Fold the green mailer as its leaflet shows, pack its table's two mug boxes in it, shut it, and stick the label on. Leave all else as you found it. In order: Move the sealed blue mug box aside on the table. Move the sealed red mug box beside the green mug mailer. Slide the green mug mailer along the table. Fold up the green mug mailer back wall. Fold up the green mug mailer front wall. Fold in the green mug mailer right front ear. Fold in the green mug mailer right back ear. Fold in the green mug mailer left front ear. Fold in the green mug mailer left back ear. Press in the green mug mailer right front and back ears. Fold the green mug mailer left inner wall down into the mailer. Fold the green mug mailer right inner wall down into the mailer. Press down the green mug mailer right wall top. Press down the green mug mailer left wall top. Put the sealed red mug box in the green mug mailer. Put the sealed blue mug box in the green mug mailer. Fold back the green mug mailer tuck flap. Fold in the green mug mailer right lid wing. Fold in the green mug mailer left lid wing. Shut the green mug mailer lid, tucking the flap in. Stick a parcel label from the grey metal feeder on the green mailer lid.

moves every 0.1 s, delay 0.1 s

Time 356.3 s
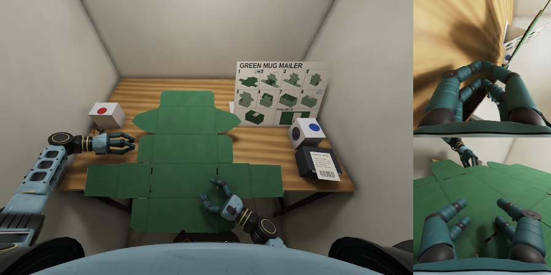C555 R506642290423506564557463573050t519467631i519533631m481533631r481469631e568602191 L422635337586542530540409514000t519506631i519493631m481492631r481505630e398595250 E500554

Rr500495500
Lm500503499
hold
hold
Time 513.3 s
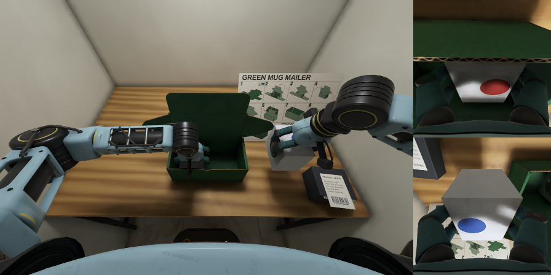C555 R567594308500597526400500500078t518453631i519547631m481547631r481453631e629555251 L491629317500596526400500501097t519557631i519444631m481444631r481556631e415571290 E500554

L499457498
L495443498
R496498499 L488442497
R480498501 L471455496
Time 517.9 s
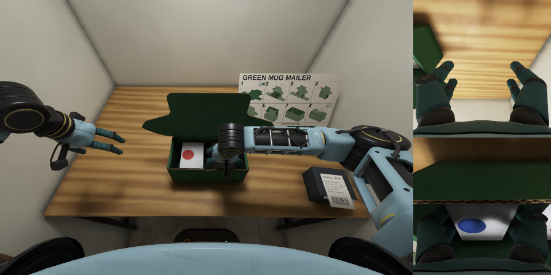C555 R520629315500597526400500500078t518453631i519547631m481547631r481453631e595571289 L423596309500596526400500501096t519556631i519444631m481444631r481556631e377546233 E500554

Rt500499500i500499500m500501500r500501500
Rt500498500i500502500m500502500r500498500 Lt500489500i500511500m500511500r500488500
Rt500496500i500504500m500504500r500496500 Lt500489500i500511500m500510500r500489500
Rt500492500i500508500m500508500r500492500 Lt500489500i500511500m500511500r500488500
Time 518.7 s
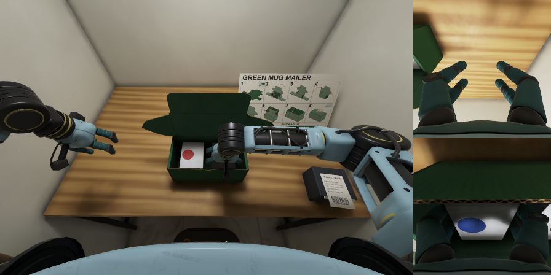C555 R520629315500597526400500500097t518443631i519556631m481556631r481444631e595571290 L423596309500596526400500501046t519530632i519468631m481466632r481532631e377546233 E500554

Lt500488500i500513500m500513500r500487500
Lt500494500i500511500m500513500r500492500
Lt500496500i500506500m500507500r500494500
R501500499 Lt500498499i500502499m500503499r500498499
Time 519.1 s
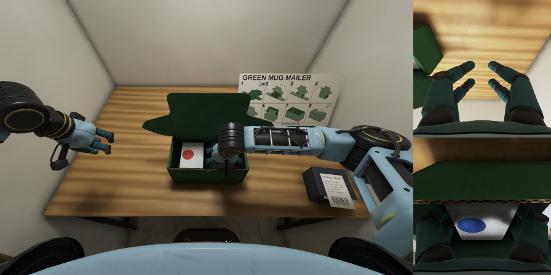C555 R520629315500597526400500500096t518444631i519556631m481556631r481444631e595571290 L423596309500596526400500501020t519518632i519482631m481481632r481519631e377546233 E500554

Lt500494498i500507497m500507497r500492497
R501489499 L508496500497497497500t500499500i500502500m500502500r500498500
R501468499 L520489502492492492500m500501500
R502450499 L531483504487487487500
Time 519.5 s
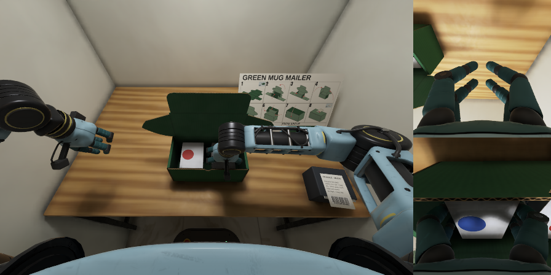C555 R520625315500597526400500501096t518444631i519556631m481556631r481444631e595569290 L425595309503597523400504497014t519515631i519485631m481484631r481515631e377547237 E500554

R503441499 L536481504484484485500t500501500
R513444497 L538480504484483484500
R528452494 L538480504484484484500
R543460491 L531483503487487487500
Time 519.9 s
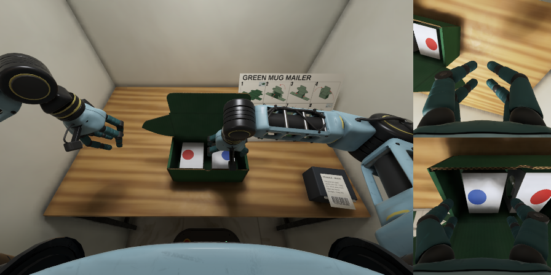C555 R522608315500597526400500500096t518444631i519556631m481556631r481444631e597563291 L437590310516598508404518478016t519516631i519484631m481484631r481516631e378548247 E500554

R551465489 L520489501492492492500
R554468488
R554469488
R544475490
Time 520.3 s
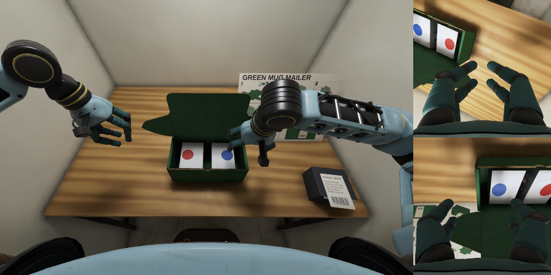C555 R539596311499596527400499500096t518444631i519556631m481556631r481444631e610557282 L443586311525597501408524467016t519516631i519484631m481484631r481516631e380549254 E500554

R527485494
hold
hold
hold
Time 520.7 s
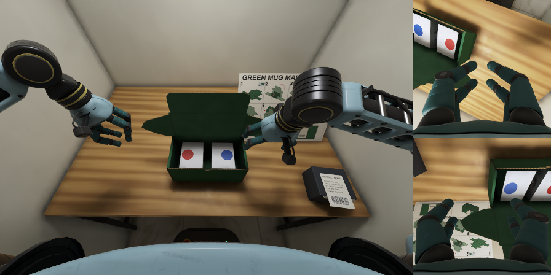C555 R548591310500597526400500500096t518444631i519556631m481556631r481444631e619554273 L443586311525597501409524467016t519516631i519484631m481484631r481516631e380549254 E500554

R500499499
hold
B499500500
B491500500
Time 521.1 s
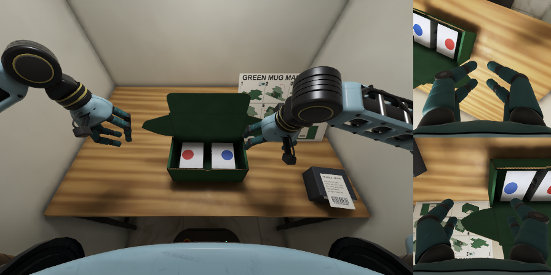C555 R548591310500597526400500500096t518444631i519556631m481556631r481444631e619553273 L443586311525597501408524467016t519516631i519484631m481484631r481516631e380549254 E500554

B476500500
B461499500
B451499500
B448499500
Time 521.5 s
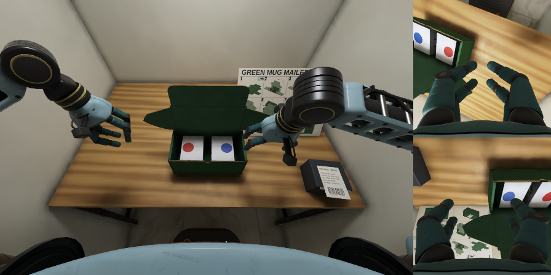C555 R548591309500597526400500500096t518444631i519556631m481556631r481444631e619553271 L443586310525597501409524467016t519516631i519484631m481484631r481516631e380549252 E500554

B452499500
B463499500
B479500500
hold
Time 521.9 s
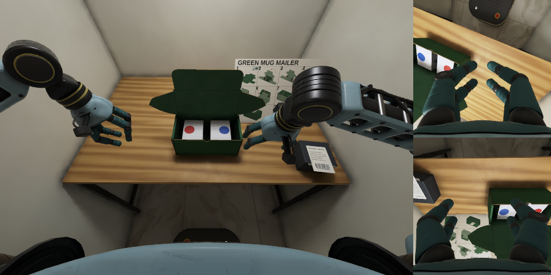C554 R548591311500596527400500500096t518444631i519556631m481556631r481444631e619554276 L443586312525597501408524468016t519516631i519484631m481484631r481516631e380550258 E500554

hold
hold
hold
hold
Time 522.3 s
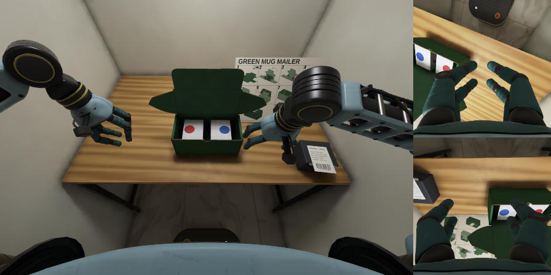C555 R548591310500597526400500500096t518444631i519556631m481556631r481444631e619553272 L443586311525597500408524467016t519516631i519484631m481484631r481516631e380549253 E500554

hold
hold
hold
R502496510494506506500t500505500i500495500m500495500r500505500 L505497513494494494500
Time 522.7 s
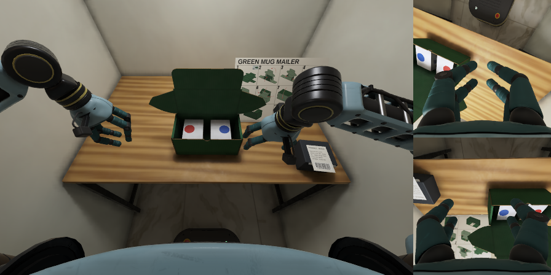C555 R548591310500597526400500500096t518444631i519556631m481556631r481444631e619554273 L443586311525597501408524468016t519516631i519484631m481484631r481516631e380549254 E500554

R504491519489512512500t500512500i500488500m500488500r500512500 L511493525488487488500
R505488527485517517500t500512500i500488500m500488500r500512500 L515490535484483483500
R506489530484518518500t500512500i500488500m500488500r500512500 L516490539483481482500
R506489529483518518500t500512500i500488500m500488500r500512500 L516490539483481482500
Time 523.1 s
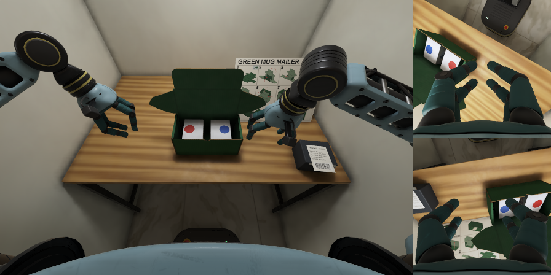C555 R548588316489598514402487515075t518455631i519546631m481546631r481454631e619554273 L447584320539592492418530451016t519516631i519484631m481484631r481516631e383551261 E500554

R506489528483518518500t500512500i500488500m500488500r500512500 L515490537483481482500
R505488528484518518500t500512500i500488500m500488500r500512500 L515490536483481482500
R506488528484518518500t500512500i500488500m500488500r500512500 L516491537483481482500
R505488528484518518500t500512500i500488500m500488500r500512500 L516491537483481482500
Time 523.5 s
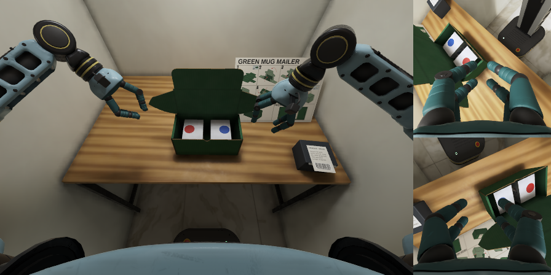C555 R550584326469595498413473540048t518469631i519533631m481533631r481467631e618555274 L452580333560578484439532428016t519516631i519484631m481484631r481516631e389554271 E500554

R506489528484518518500t500512500i500488500m500488500r500512500 L516492537483480481500
R504490527484518518500t500505500i500488500m500488500r500512500 L516492536483480481500e519506520
R503491527484518518500t500505500i500494500m500494500r500505500 L517492536483480482500
R501491527484518518500t500503500i500495500m500495500r500506500 L517492536484481482500
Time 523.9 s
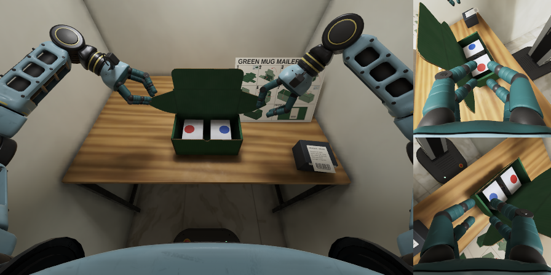C555 R551580336448584488431466564023t518481631i519520631m481520631r481480631e615556277 L458577346579559486464526410016t519516631i519484631m481484631r481516631e396557279 E500554

R499492527483519518500t500508498i500490497m500490497r500509497 L517493536483481482500
R496493527483518517500t500501499i500498499m500498499r500502499 L517494535483480482500
R494494526484518517500t500500501r500501500 L517494533484481483500
R491494525484518518500t500498501i500503501m500503501r500498501 L511495522489487488500
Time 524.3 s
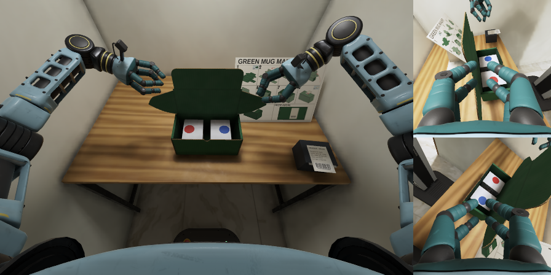C555 R549577347426566485457471585014t518485630i519515630m481514630r481485630e609559283 L465574361593537496493508401016t519516631i519484631m481484631r481516631e405560286 E500554

R490494525484519518500e488506509 L506497511494493493500
R489495525484519518500
R488495525484519518500
R488496525484518518500
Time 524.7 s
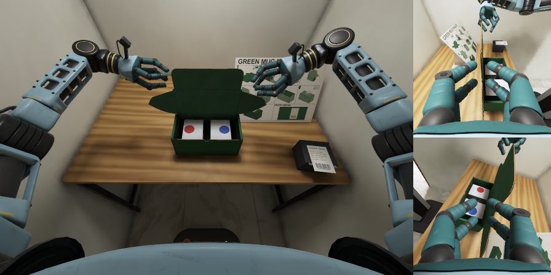C555 R546575355413548491480481596016t518484631i519516631m481516631r481484631e606561285 L467573364595531500499503400016t519516631i519484631m481484631r481516631e406561287 E500554

R488496524484517517500
R492497516489512512500 L500500498
hold
hold
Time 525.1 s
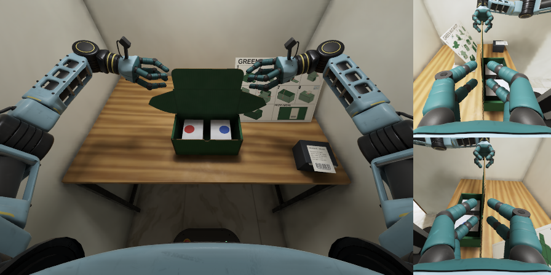C555 R542573363405531501500496600016t518484631i519516631m481516631r481484631e602565286 L467573364595531500499503400016t519516631i519484631m481484631r481516631e406561287 E500554

R500499499500501500500 L500499498
hold
hold
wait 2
R499499498
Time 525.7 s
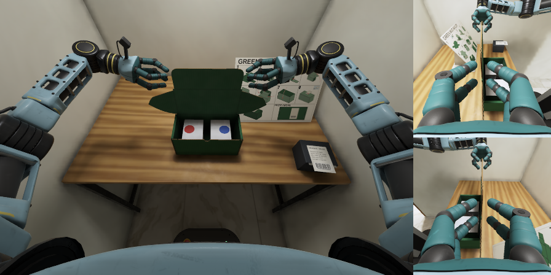C555 R542573364405531501500496600016t518484631i519516631m481516631r481484631e602565286 L467573364595531500499503400016t519516631i519484631m481484631r481516631e406561287 E500554

R498499498 L499499498
hold
hold
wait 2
R491499498499500500500 L510499499499500500500
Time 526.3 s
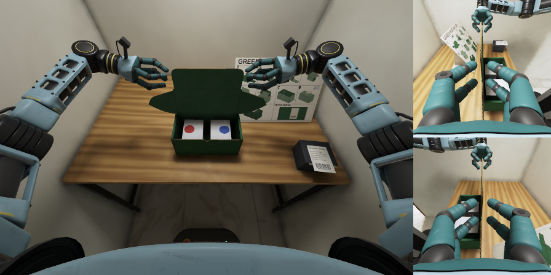C555 R542573364405531501500496600016t518484631i519516631m481516631r481484631e602565286 L467573364595531500499503400016t519516631i519484631m481484631r481516631e406561287 E500554

R481499499498500500500 L520499499498500500500
R473500499497500500500 L527499499497500500500
R473500499499500500500 L527500498500500500500
R481499495513501500500 L519500496513500500500e497504497
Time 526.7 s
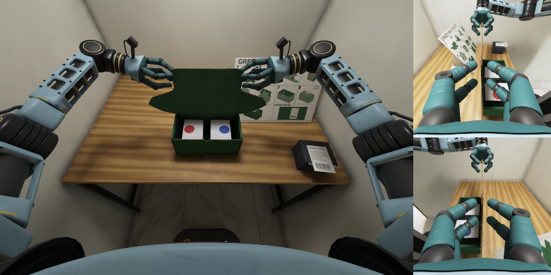C555 R534573364405531501500499600016t518484631i519516631m481516631r481484631e600565288 L474573364595531499499501400016t519516631i519484631m481484631r481516631e409562288 E500554

R491499491529501500500 L510500492529500500500e483508485
R498500485540500500500e525515475 L502500485540500500500e474513476
R500501480544500500500e526516471 L500500479544500499500e471517471
R500503478545500500500 L499503478545500499500e474518469
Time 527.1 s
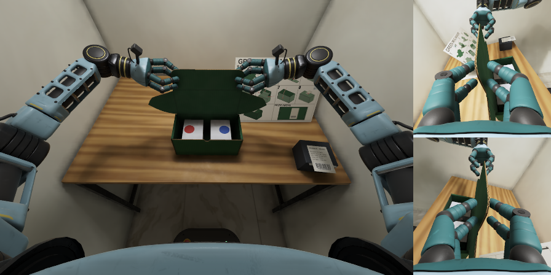C555 R532573361405529511501466594016t518484631i519516631m481516631r481484631e605569283 L477574361595529510499534406016t519516631i519484631m481484631r481516631e403564284 E500554

R500506478545500500500 L499506478545500499500
R500509480545499499500i500499500 L499509480545500500500i500501499
R500511482545499499500 L500511482545500500500
R499514485546500499500i500496499r500502500 L500514485545501500500i500504498r500498499
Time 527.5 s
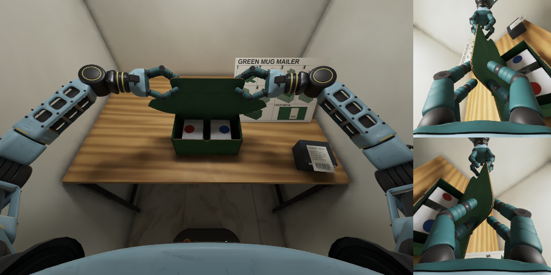C555 R532575355405519525501422563019t518484631i519520632m481516631r481482631e613575272 L477575355595520524500578437020t519516631i519480632m481484631r481518632e395571273 E500554

R499516488546500500500i500494499r500503500 L500516487546501500500i500506498r500497499
R499519490545500500500i500492498e489534479 L500518490546501500500i500508498e508533481
R500520492545499500500i500491498r500504499e483535483 L500519492546500499500i500509498r500496499e513535483
R500520495545500499500i500490497 L500520495545500499500i500510497e520536487
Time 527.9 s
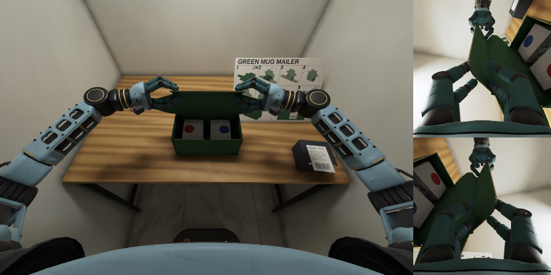C555 R532580351405504531500401513021t518484631i519521632m481516631r481483632e612586263 L477580351595505530499599487021t519516631i519479632m481484631r481518631e394581265 E500554

R500521497545500499500i500490497r500503499 L500521497545500499500i500510497e526537492
R500521500545500500500i500490497r500503499 L499522500545500499500i500510497r500497499e532534497
R500522502545500500500i500490497 L499521502545500499500r500497499e535529503
R500521505546500500500 L500520505546500499500i500508498e537523510
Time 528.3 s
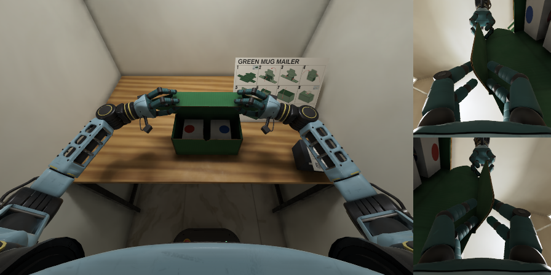C555 R532587350405488529500408460017t518484631i519517631m481516631r481485631e604597260 L477587350595488527500592540016t519516631i519483631m481484631r481516631e402593261 E500554

R499518506541500500500r500499500 L501517506541500500500i500507498e537518514
R499507503516500500500 L501507504517500500500r500499500e522511507
R500495500488500500500 L501495500488500500500r500501500
R500487497468500500500r500498501 L500487497468500501500i500503499
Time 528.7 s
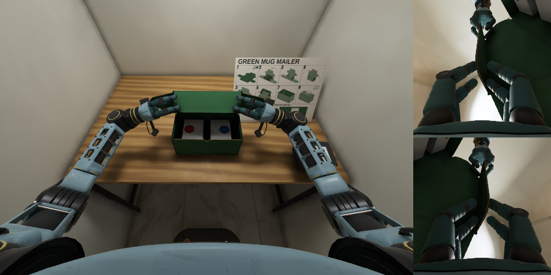C555 R532591351405478523500428430013t518484631i519513630m481516631r481485631e593603262 L477591351595478521501571570013t519516631i519487630m481484631r481515631e413600264 E500554

R500483496461500500500i500497499 L500483495460500501500i500502499r500501500
R500483496459500500500i500498499r500499500 L500484496458500501500i500500499
R500484498458500500500e531474501 L500484498458499500500i500499500e470474501
R501485500458500501500i500499500e530470506 L500485500458500500500e472470505
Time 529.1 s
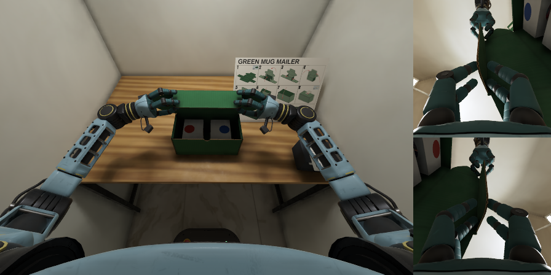C555 R532585351405493531499403475012t518484631i519512630m481516631r481484631e604596260 L477586351595493529500597524012t519516631i519488630m481484631r481516631e403594262 E500554

R501486500458500501500i500501500e526467509 L499485501458500500500i500498501e476468509
R503486501458500501500e521468511 L497486501459500500500i500497501e481468511
R507487502460500501500i500501500e517469512 L493487502461500500500i500497501
R521490501469500500500i500501500 L479490501469500500500
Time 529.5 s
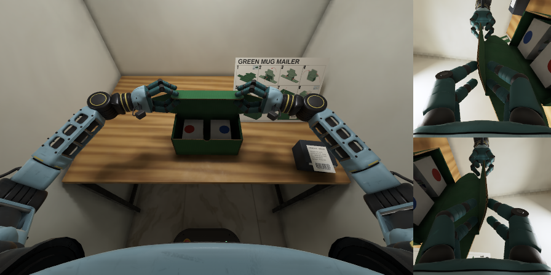C555 R532581351405507531500403525013t518484631i519514630m481516631r481484631e612585263 L476581352595507529500597475014t519516631i519486630m481484631r481516631e395583264 E500554

R534494500480500500500i500502501 L467494501480500500500
R530496499490500500500i500502501 L471497500490500500500
L484498499
hold
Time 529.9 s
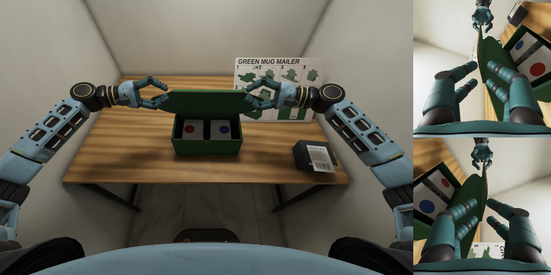C555 R542580352405513529500409542015t518484631i519515631m481516631r481484631e616580263 L467580352595513527500591458015t519516631i519485631m481484631r481516631e392578264 E500554

Ri500501500
hold
R500500499
hold
R503500501494501499500t500497500i500503500m500503500r500497500 L497500501493498502500t500503500i500496500m500497500r500503500
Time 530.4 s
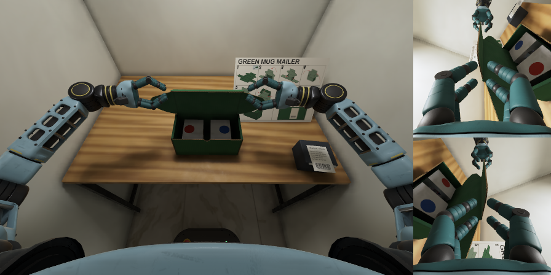C555 R542580352405513529500409542016t518484631i519516631m481516631r481484631e616580263 L467580352595513527500591458015t519516631i519485631m481484631r481516631e392578264 E500554

R507500506482504498500 L493500506481496503500
R511499510471507496500 L488499511471494505500
R514499513465508495500 L486499513466493506500
R515499513463508495500 L485499513464492506500
